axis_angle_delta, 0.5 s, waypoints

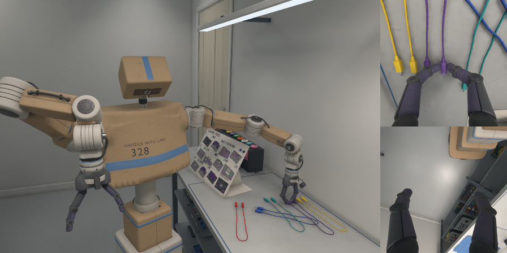R 338 -320 270, 0 0 -100, 0 100 0, 126, tips 0 -74 146, 0 74 147. L 390 586 16, 0 0 -100, -23 -97 0, 10, tips 0 14 146, 0 -13 147. Base. Camera 1009 -496 699, -77 58 -25, 60 80 0

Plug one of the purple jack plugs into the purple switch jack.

right position: 0.0 0.0 0.0
left position: 0.0 0.1 -0.3; rotation: 0.32 0.60 -0.73 0.1; gripper: 0.0; thumb: 0.0 -3.6 -2.4; index: 0.0 4.8 -3.8
